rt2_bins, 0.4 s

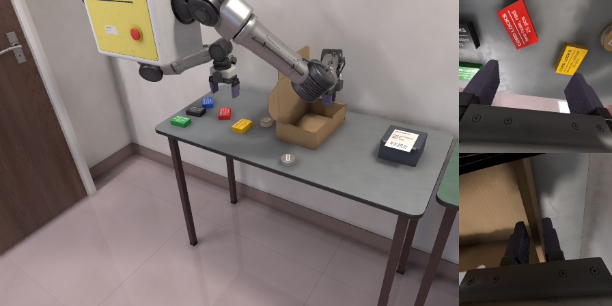R 518 -390 75, 0 0 -100, 100 -5 0, 22. L 308 -36 135, 0 0 -100, 0 -100 0, 94. Camera -757 -887 753, 65 52 -56, 58 -81 -9

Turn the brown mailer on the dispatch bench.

0 128 128 117 128 128 128 196 128 128 128 128 128 128 0
